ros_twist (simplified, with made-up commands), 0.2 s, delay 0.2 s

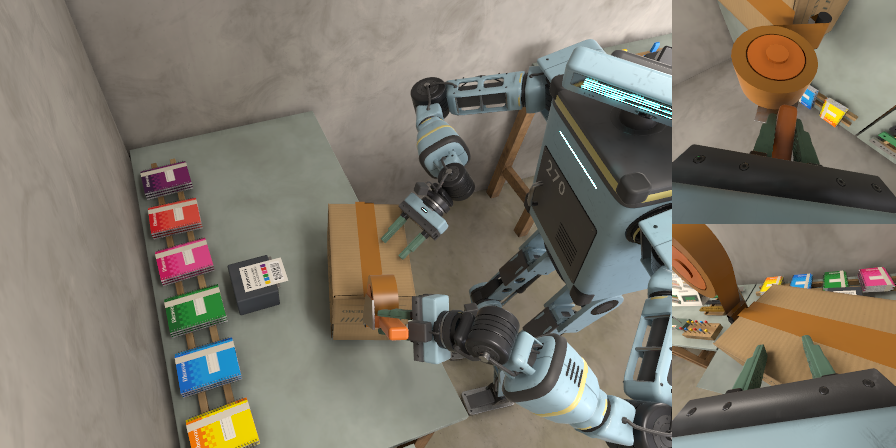R 488 10 238, 76 43 -50, 49 -87 0, 50. L 581 257 360, 66 -50 -57, 8 79 -60, 22. Base. Camera 770 657 1211, -13 -60 -79, -99 17 3

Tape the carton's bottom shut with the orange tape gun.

right_twist: {linear: {x: 0.000, y: 0.000, z: 0.000}, angular: {x: 0.00, y: 0.00, z: 0.00}}
right_gripper: {position: 0.050}
left_twist: {linear: {x: 0.007, y: 0.172, z: 0.014}, angular: {x: -0.97, y: 0.18, z: 0.14}}
left_gripper: {position: 0.000}
cmd_vel: {linear: {x: 0.000, y: 0.000}, angular: {z: 0.00}}
